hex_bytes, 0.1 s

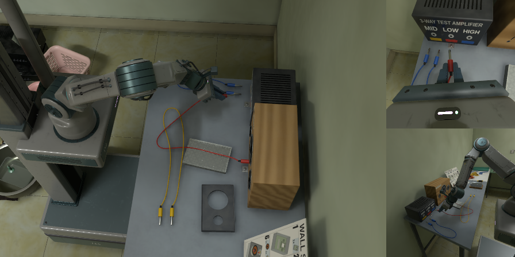R 69 1372 940, 65 76 8, 13 0 -99, 12. Camera 2252, -2 86 50, 100 3 0

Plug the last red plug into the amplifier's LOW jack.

8187EE88A79A80687AFFF
